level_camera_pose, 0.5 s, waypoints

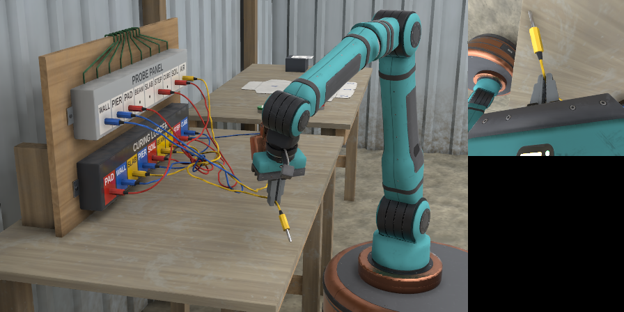R 87 550 1427, -9 96 26, -94 0 -33, 4. Camera 637, 0 30 95, 100 1 0
R522638607491596526406500467004

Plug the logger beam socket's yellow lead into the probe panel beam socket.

R511654605499595530400500497004
